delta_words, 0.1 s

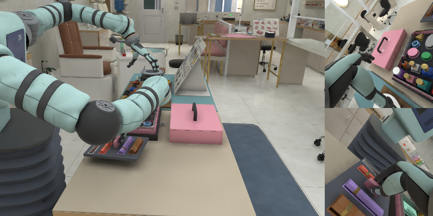R -133 406 801, -14 99 3, -98 -14 17, 7, tips 13 30 105, 18 50 107, 3 49 107. L -83 275 1191, 0 100 0, -88 0 47, 81, tips 13 27 93, 18 -106 93, 3 -107 94. Base. Camera 466, 1 35 94, 100 -2 0

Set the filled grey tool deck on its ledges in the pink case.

R right 1 up 22 away 7 cw 6 close 7t500518494i499492498m501491496 L right 0t500500500i500500500m500500500 B500500500
